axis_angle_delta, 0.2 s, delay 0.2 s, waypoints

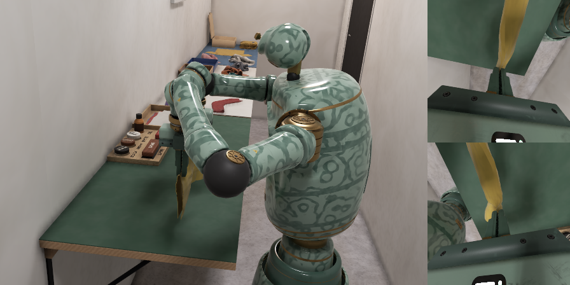R 395 100 192, 0 0 -100, 100 -1 0, 2. L 396 264 193, -1 0 -100, -100 0 1, 3. Base. Camera 235 1266 674, 8 -93 -36, -99 -10 6

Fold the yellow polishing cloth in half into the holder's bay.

right position: 0.0 0.0 0.0; rotation: 0.12 0.01 -0.99 0.1; gripper: 0.1
left gripper: 0.6
base: 0.0 -1.1 0.0
